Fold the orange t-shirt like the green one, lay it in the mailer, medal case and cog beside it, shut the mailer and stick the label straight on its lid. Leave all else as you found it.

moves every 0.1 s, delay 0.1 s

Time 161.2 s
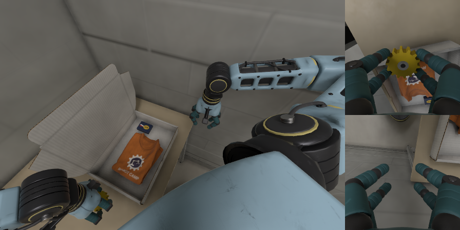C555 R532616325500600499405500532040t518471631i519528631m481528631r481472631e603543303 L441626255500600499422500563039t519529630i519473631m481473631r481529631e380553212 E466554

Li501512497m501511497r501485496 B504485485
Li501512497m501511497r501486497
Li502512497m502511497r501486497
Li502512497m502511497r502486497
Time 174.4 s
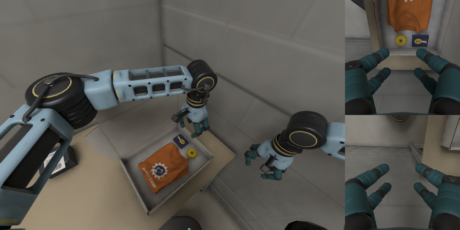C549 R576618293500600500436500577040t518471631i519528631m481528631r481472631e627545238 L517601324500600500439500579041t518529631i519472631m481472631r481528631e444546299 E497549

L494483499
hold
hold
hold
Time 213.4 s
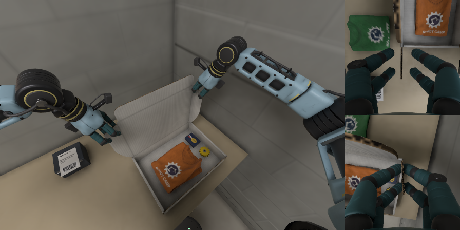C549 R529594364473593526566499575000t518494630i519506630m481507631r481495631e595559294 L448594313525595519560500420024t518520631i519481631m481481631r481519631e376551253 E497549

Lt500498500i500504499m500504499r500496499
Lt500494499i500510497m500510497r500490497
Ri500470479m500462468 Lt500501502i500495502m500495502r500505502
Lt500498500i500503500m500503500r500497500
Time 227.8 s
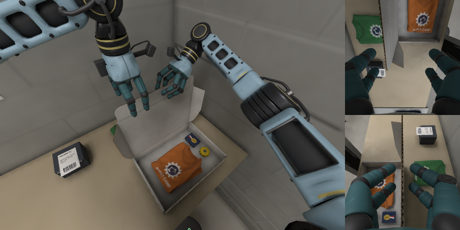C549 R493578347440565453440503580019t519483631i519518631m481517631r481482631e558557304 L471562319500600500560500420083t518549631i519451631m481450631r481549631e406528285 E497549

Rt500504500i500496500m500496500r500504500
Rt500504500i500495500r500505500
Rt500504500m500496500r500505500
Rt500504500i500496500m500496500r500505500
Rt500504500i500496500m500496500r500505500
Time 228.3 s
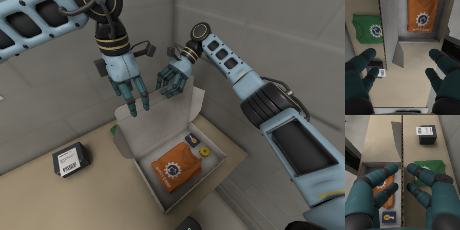C549 R493578347440565453440503580011t518487631i519514631m481514631r481486631e558557304 L471562319500600500560500420083t518549631i519451631m481450631r481549631e406528285 E497549

Rt500504500i500496500m500496500r500505500
Rt500504500i500496500m500496500r500505500
Rt500504500i500496500m500496500r500505500
Rt500504500i500495500m500496500r500505500
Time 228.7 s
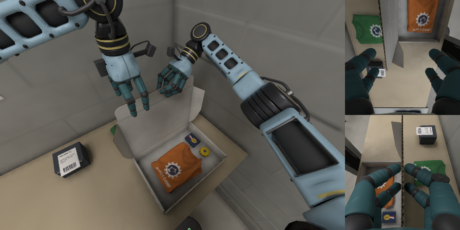C549 R493578347440565453440503580002t518491631i519510631m481510631r481491631e558557304 L471562319500600500560500420083t518549631i519451631m481450631r481549631e406528285 E497549

Rt500501500i500499500m500500501r500501500
Rt500508496i500486493m500487494r500514493
Rt500517490i500474483m500474484r500527483
Rt500523485i500465475m500466475r500534474
Rt500521486i500467476r500533475
hold
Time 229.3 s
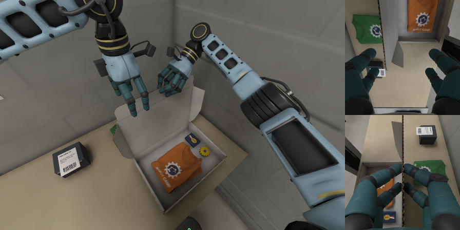C549 R493578347440565453440503580000t518495629i519507630m481507630r481494630e558557304 L471562319500600500560500420083t518549631i519451631m481450631r481549631e406528285 E497549

hold
Rt500520488m500468477
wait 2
R501500497502500502500
R502501497504500504500
R503502496507500506500
R503502495509500507500
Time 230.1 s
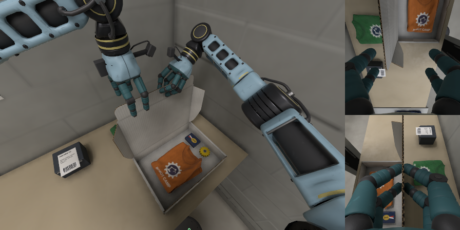C549 R493578347439565454440500580000t519495629i519507630m481507630r481494630e561559304 L471562319500600500560500420083t518549631i519451631m481450631r481549631e406528285 E497549

R504502494511500509500e527514497
R504502494513500510500
R504503494516499512500
R505503493518499513500
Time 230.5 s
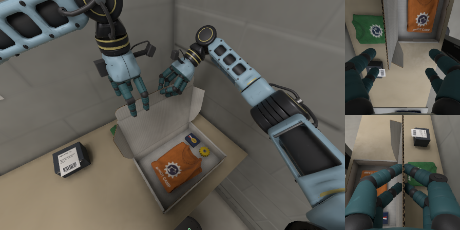C549 R493578346433564462441485579000t519495629i519507630m481506630r481494631e570564303 L471562320500600500560500420083t518549631i519451631m481450631r481549631e406528285 E497549

R505504493519499515500
R505504493520499516500
R505505493520499516500
R505505493520499515500t500517489
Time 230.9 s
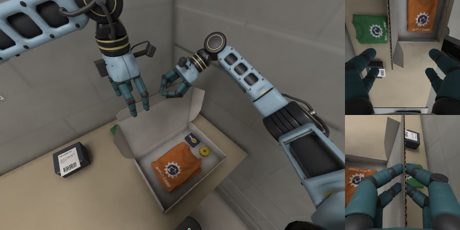C549 R495578344424560474445462574000t519497629i519509631m481505630r481493631e580571299 L471562320500600500560500420083t518549631i519451631m481450631r481549631e406528285 E497549

R505506493519499514500 L500500500
R505506494518499513500
R504506495516499512500t500515491i500464475
R503506496514499510500
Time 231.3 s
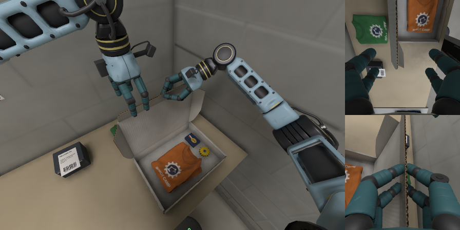C549 R496579343416552485452441565000t519497628i519510631m481505630r481493631e587577294 L471562320500600500560500420083t518549631i519451631m481450631r481549631e406528285 E497549

R503506496512499509500
R502505497510499507500
R502504498507499505500
hold
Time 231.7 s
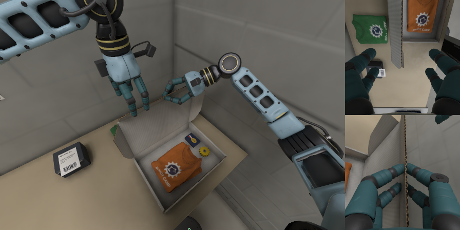C549 R497580342412546491457430558000t519497628i519510631m481505630r481493630e589581290 L471562320500600500560500420083t518549631i519451631m481450631r481549631e406528285 E497549

hold
hold
hold
R501503499504499502500
R501504499506499504500
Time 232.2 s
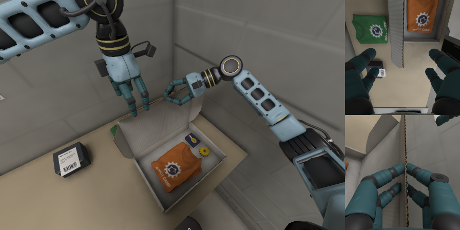C549 R497580342411545492459428556000t519497628i519510631m481505630r481493630e590582290 L471562320500600501560500420083t518549631i519451631m481450631r481549631e406528285 E497549

R501505498508499505500t499514492i500464474
R502505498509499506500
R502506497511499507500
R502506497512499508500
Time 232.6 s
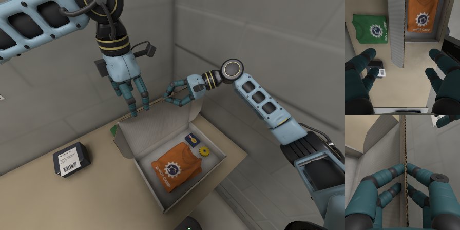C549 R497581341409541494462423551000t519497628i519510631m481505630r481493630e591584287 L471562320500600501560500420083t518549631i519451631m481450631r481549631e406528285 E497549

R502507497514499510500
R502507497515499511500
R503508497517499512500
R503509497518499513500
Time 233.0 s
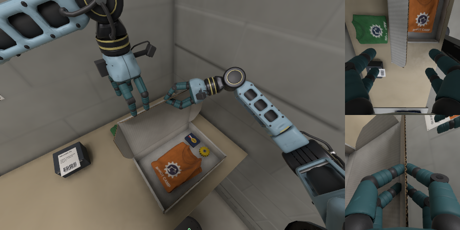C549 R498582341405532499470413540000t519497628i519510631m481505630r481493630e593589282 L471562320500600500560500420083t518549631i519451631m481450631r481549631e406528285 E497549

R503510497520500514500i500463473r500535475e500522479
R502511497521500515500e497523478
R502511497522500516500
R501512498522499516500
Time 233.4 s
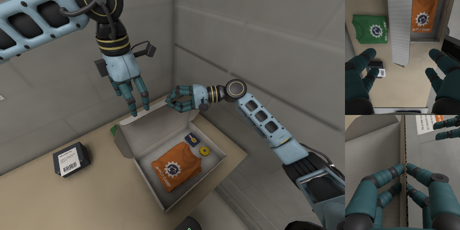C549 R498584340402517504484404522000t519497629i519510631m481505630r481493630e593596275 L471562320500600500560500420083t518549631i519451631m481450631r481549631e406528285 E497549

R501512498522500516500
R500512499522500516500
R500511499522500515500t500514493
R500511499521500515500
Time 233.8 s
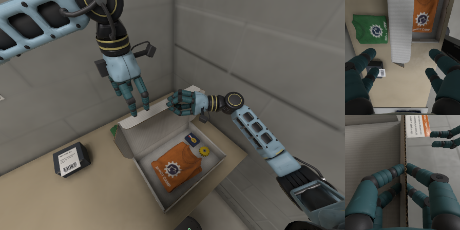C549 R499586339400499505501400499000t519497629i519510631m481505630r481493630e587604270 L471563320500600500560500420083t518549631i519451631m481450631r481549631e406528285 E497549

R500510500519500514500i500463472
R499510500518500513500
R499508500516500511500i500462471r500535474
R499508500514500510500
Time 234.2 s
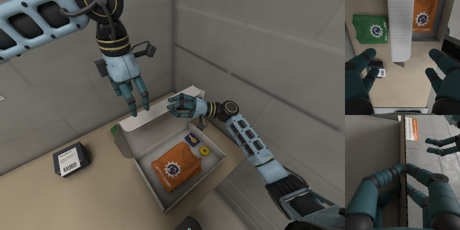C549 R499589339401484503515403480000t519497629i519509631m481506630r481493630e580609267 L471563320500600500560500420083t518549631i519451631m481450631r481549631e406528285 E497549

R499507500513500509500
R499506500511500508500i500463471
R498505500510501507500
R498505501509501506500
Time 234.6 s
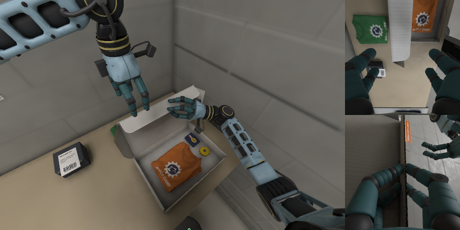C549 R499590340403474501524408468000t519497629i519509631m481505630r481493630e575611267 L471563320500600500560500420083t518549631i519451631m481450631r481549631e406528285 E497549

hold
R499502500504500502500
hold
hold
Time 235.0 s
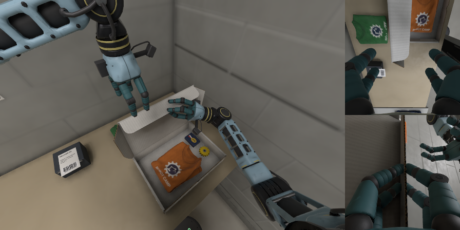C549 R498591340405470499528412463000t519497629i519509631m481505630r481493630e573611267 L471563320500600500560500420083t518549631i519451631m481450631r481549631e406528285 E497549

hold
R500499498496500496500t500510494i500470480m500476484r500528482
R500497498490500492500t500504498i500489495m500491496r500510495
R501494497486500488500t500499500i500501500m500501500r500499500e524493500
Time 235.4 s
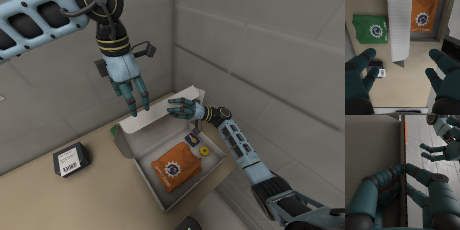C549 R498591340404473500526410466000t519496629i519509631m481506630r481493631e575611267 L471563320500600500560500420083t518549631i519451631m481450631r481549631e406528285 E497549

R501493497483500486500t500499500i500501500m500501500r500499500e528490502
R502493496482501485500t500497500i500502499m500502499r500497500e530487504
R503493496481501485500t500499500i500498499m500499499r500499500
R504493496480500485500t500491501i500504499m500506500r500492500
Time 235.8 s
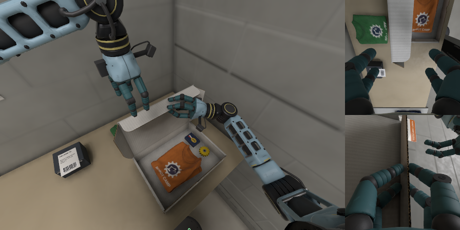C549 R499588339401487504512402483005t519494629i519516632m481510630r481490631e583607267 L471563320500600500560500420083t518549631i519451631m481450631r481549631e406528285 E497549

R506492497480500485500t500491501m500507500r500493500
R508491497480500485500t500479501i500517498m500521499r500482500
R510490497481500485500t500493501i500506498m500508500r500495500
R514488497481500485500t500485500i500516497m500515500r500486500
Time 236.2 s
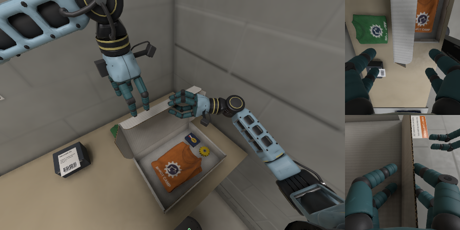C549 R501586338400504505496400505033t519478631i519527631m481523630r481478631e592601270 L471563320500600500560500420083t518549631i519451631m481450631r481549631e406528285 E497549

R517486497482500486500t500494500i500510498m500505500r500494500
R520484498482500486500t500485500i500515499m500513500r500485500
R520483500483500486500t500494500i500501501m500505500r500493500
R518482502488499485500t500490501i500503502m500510501r500489500
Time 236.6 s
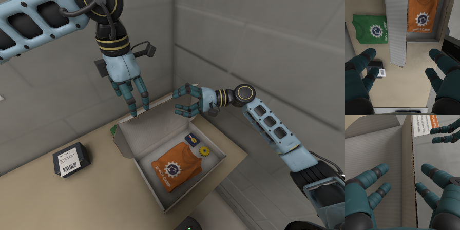C549 R506582338402520503481405524056t519467631i519539630m481533631r481467631e598593273 L471563320500600500560500420083t518549631i519451631m481450631r481549631e406528285 E497549

R516481505495498485500t500494500r500494500
R514479506501496485500t500493500i500504501m500507500r500493500
R512478507505495484500t500495500i500504500m500506500r500494500
R511476507507494484500t500496500
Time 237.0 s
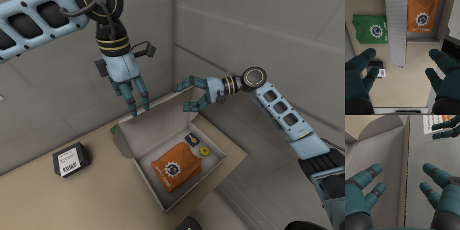C549 R511577340406535499466410526065t519459631i519541631m481540631r481460631e600585279 L471563320500600500560500420083t518549631i519451631m481450631r481549631e406528285 E497549

R511475507508494484500t500496500i500504500m500505500r500495500
R511475507509494484500
R510476507509494484500t500496500i500504500m500504500r500496500
R510478507509494484500
